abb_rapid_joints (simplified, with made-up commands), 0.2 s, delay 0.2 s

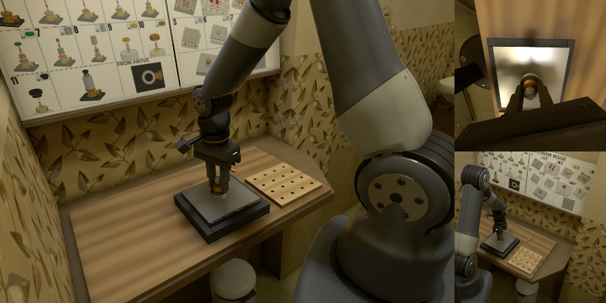R joints 14 36 103 0 41 -96, 434 -94 90, 0 0 -100, 99 -14 0, 29. Torso joints 520. Base. Camera 109 390 492, 46 -75 -47, -87 -50 -5
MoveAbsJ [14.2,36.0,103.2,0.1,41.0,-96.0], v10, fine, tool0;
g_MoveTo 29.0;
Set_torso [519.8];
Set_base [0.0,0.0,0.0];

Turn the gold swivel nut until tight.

MoveAbsJ [14.1,36.1,103.1,-0.1,41.1,-45.7], v10, fine, tool0;
g_MoveTo 0.0;
Set_base [0.0,-0.1,0.0];
